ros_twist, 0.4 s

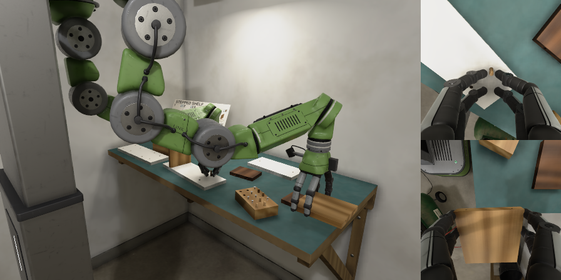R 459 -382 131, 0 0 -100, 100 2 0, 113, tips 19 -68 148, 18 62 148, -18 62 148, -18 -67 147. L 535 106 45, 0 0 -100, 64 -76 0, 12, tips 18 14 147, 18 -14 146, -18 -14 147, -18 14 147. Base. Camera -219 -672 503, 67 69 -28, 72 -69 0

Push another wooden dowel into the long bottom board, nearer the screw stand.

right_twist: {linear: {x: 0.000, y: 0.000, z: 0.000}, angular: {x: 0.00, y: 0.00, z: 0.00}}
right_gripper: {position: 0.099}
right_thumb: {thumb_x: 0.000, thumb_y: 0.000, thumb_z: 0.000}
right_index: {index_x: 0.000, index_y: 0.000, index_z: 0.000}
right_middle: {middle_x: 0.000, middle_y: 0.000, middle_z: 0.000}
right_ring: {ring_x: 0.000, ring_y: 0.000, ring_z: 0.000}
left_twist: {linear: {x: 0.001, y: 0.000, z: 0.031}, angular: {x: 0.00, y: 0.00, z: 0.00}}
left_gripper: {position: 0.000}
left_thumb: {thumb_x: 0.000, thumb_y: -0.018, thumb_z: 0.000}
left_index: {index_x: 0.000, index_y: 0.016, index_z: 0.000}
left_middle: {middle_x: 0.000, middle_y: 0.019, middle_z: 0.000}
left_ring: {ring_x: 0.000, ring_y: -0.020, ring_z: 0.000}
cmd_vel: {linear: {x: 0.000, y: 0.000}, angular: {z: 0.000}}
